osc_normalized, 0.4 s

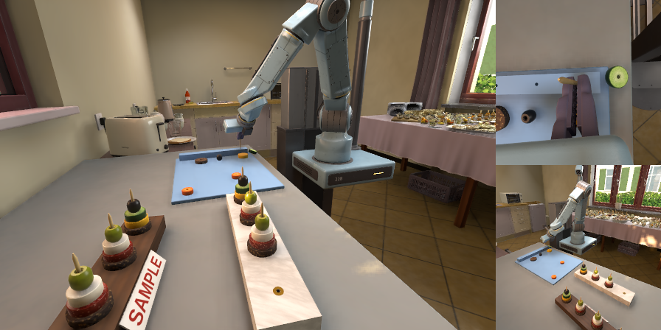R 13 -388 84, -67 -10 -74, -14 99 0, 3. Camera 903 -577 269, -92 22 -32, 24 97 -4

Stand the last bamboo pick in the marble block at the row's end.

[0.400, -0.029, 0.114, 0.000, 0.007, 0.116, 1.00]
